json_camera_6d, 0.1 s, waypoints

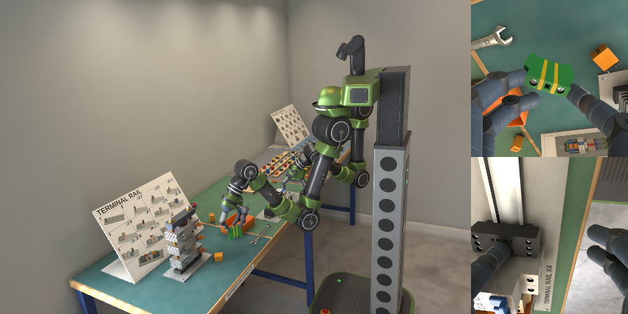R 292 188 1727, -6 98 18, 92 13 -36, 77, tips 0 -49 145, 12 45 146, -12 45 147. L -10 269 1354, 2 89 45, -78 30 -55, 29, tips 0 24 145, 12 -29 147, -12 -16 144. Base. Camera 779, -10 -95 -31
{"right": {"position": [0.292, 0.188, 1.727], "rotation": [0.380, -0.146, 0.913, 0.923, 0.129, -0.363], "gripper": 0.077, "thumb": [0.000, -0.049, 0.145], "index": [0.012, 0.045, 0.146], "middle": [-0.012, 0.045, 0.147]}, "left": {"position": [-0.010, 0.269, 1.354], "rotation": [0.622, 0.341, -0.704, -0.782, 0.297, -0.548], "gripper": 0.029, "thumb": [0.000, 0.024, 0.145], "index": [0.012, -0.029, 0.147], "middle": [-0.012, -0.016, 0.144]}, "base": [0.000, 0.000, 0.000]}

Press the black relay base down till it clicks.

{"right": {"position": [0.288, 0.176, 1.724], "rotation": [0.399, -0.140, 0.906, 0.917, 0.053, -0.395], "gripper": 0.062, "thumb": [0.000, -0.034, 0.146], "index": [0.012, 0.045, 0.146], "middle": [-0.012, 0.045, 0.147]}, "left": {"position": [-0.011, 0.269, 1.355], "rotation": [0.623, 0.341, -0.704, -0.782, 0.294, -0.550], "gripper": 0.015, "thumb": [0.000, 0.015, 0.143], "index": [0.012, -0.014, 0.143], "middle": [-0.012, -0.016, 0.144]}, "base": [0.000, 0.000, 0.000]}
